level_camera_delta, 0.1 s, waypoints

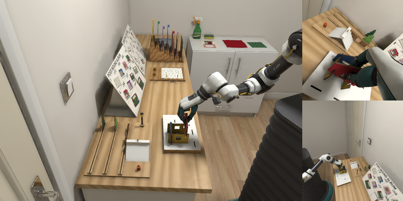R 165 671 802, -3 100 -1, -100 -3 -2, 0, tips 15 41 125, 23 55 126, 7 54 125, -10 43 56, -22 41 51. Base. Camera 810, 0 57 82, 100 0 0

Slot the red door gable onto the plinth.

R500511500500500500500t502517494i498492497m498491497r500500500l500500500 B500500500
